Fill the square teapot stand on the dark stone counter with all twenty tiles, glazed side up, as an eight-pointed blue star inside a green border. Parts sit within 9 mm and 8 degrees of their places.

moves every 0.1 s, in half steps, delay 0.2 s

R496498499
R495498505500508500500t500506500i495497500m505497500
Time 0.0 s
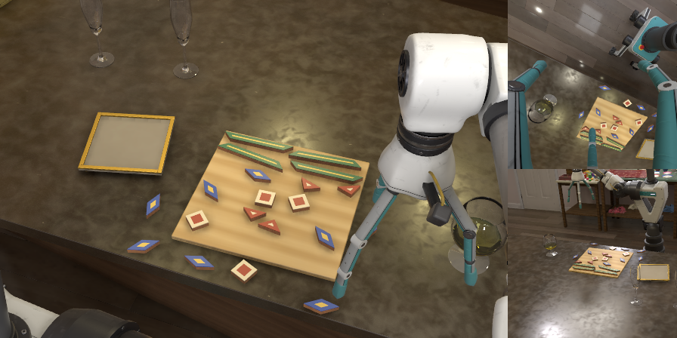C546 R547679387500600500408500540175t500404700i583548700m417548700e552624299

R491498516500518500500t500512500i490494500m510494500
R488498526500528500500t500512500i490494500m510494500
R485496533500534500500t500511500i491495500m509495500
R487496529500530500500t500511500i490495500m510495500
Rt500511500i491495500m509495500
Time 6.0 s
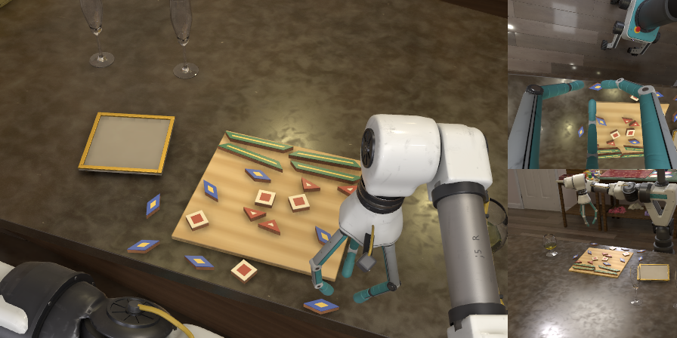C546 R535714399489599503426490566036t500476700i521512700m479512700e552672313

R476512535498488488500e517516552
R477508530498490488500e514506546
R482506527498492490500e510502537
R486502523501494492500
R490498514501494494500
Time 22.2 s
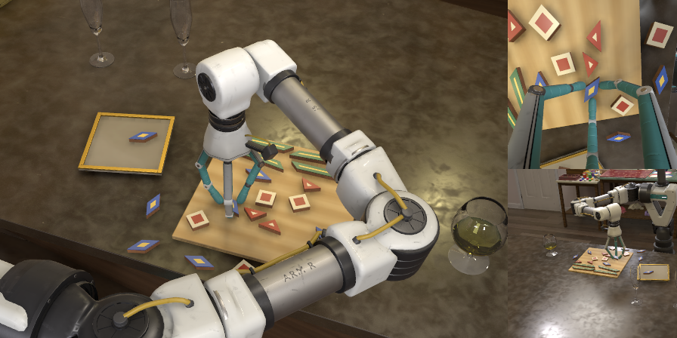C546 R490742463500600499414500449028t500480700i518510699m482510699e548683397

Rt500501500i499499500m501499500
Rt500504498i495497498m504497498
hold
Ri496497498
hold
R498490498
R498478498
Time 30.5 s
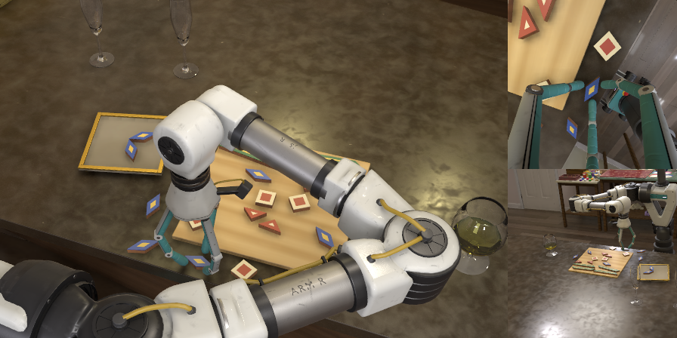C546 R478744432500600500459500409035t500476700i521512700m479512699e553682387

hold
Rt500503500i498498500m502499500
Rt500505500i496497500m504497500
Rt500505500i496497500
Rt500505500i495498500m504498500
Rt500505500i495498500m504498500
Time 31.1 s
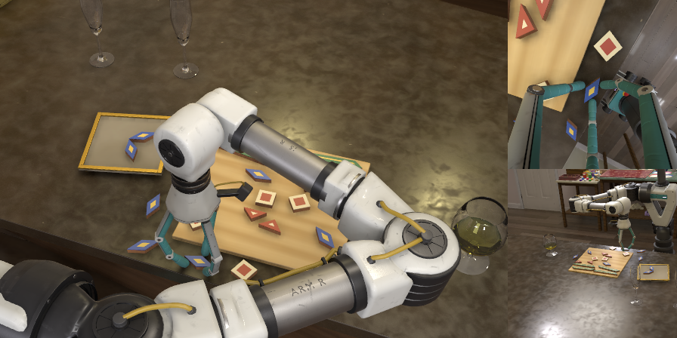C546 R478744432500600500459500409030t500479700i519511700m481511699e553682387

Rt500502499i498499499m502499499
Rt500503498i496497498m505497498
hold
Rm504497499
R496494499
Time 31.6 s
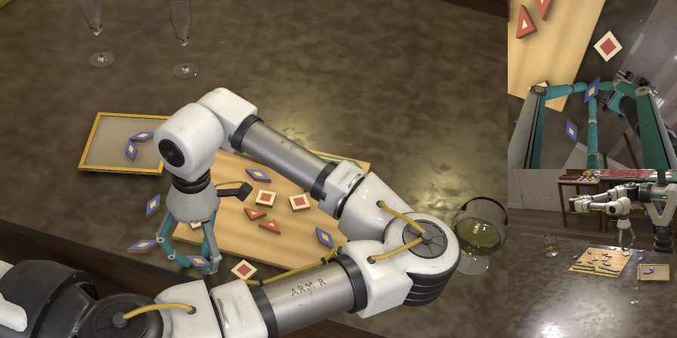C546 R478744432500600500459500409025t500482699i516510699m483510699e553682387

R496488499
R496480499
R496474501
R493464507498498500500
R485456519498496500500
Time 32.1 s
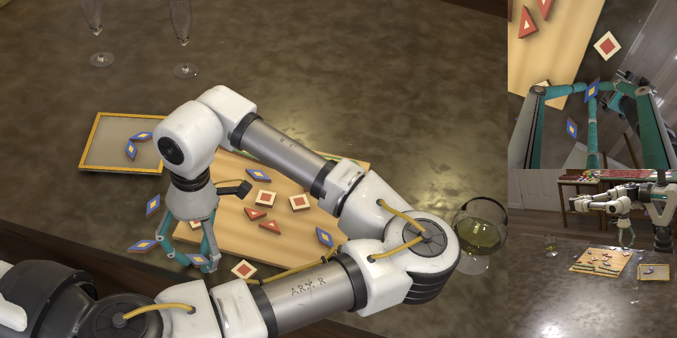C546 R478743432500600500459500409024t500482699i516509699m484510699e553682387

R469454542498486500500e478476548
R451460569500478500500e460476576
R435472591500472500500
R425482606502470500500
R422492611502470500500
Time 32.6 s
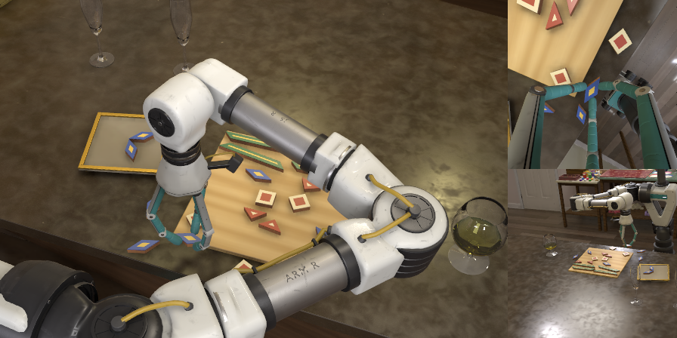C546 R473735439500600499466499406024t500482699i516509699m484510699e549678394

R420496613502468500500
R420498613502468500500
R420498613502468500500
R420498613502470500500
R420498613502470500500
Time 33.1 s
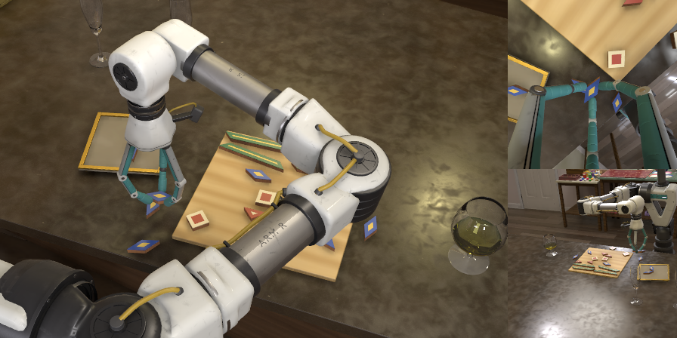C546 R457734462500600499488499401024t500482699i516509699m483510699e534676416

R422498613502470502500
R422498611502468502500
R425500606502468502500
R428502602504468499500t500503500i497497499m503496499
R438506588504470499500
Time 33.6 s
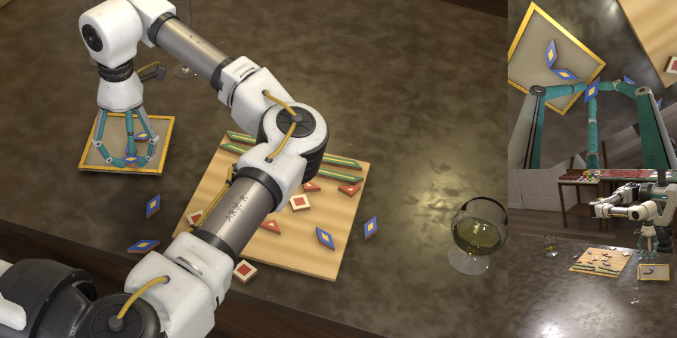C546 R440734488500600499512499401024t500482699i516509699m483510699e509674435

R449512570504470499500
R465516547502478500500
R478518528502484500500
R488512514
hold
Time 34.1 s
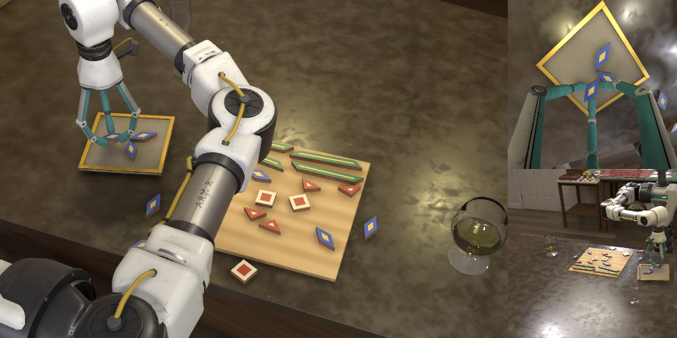C546 R431736502500600499530499404025t500481700i516509699m483509699e496674441

hold
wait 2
R498504498
R498508498
R498516498
R500518498i498497499
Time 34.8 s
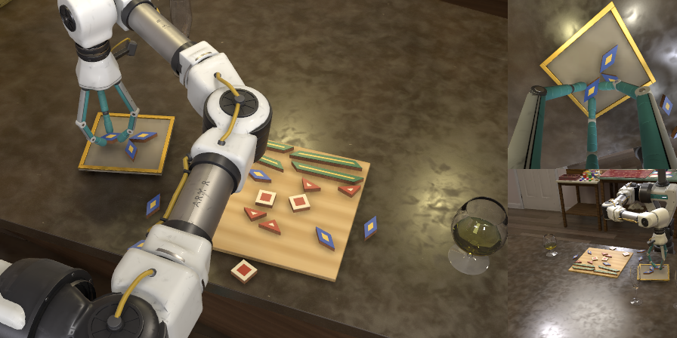C546 R430737503500600500532500405025t500481700i516509699m483509699e494675442

R498518498
R498512498
hold
hold
R498500498
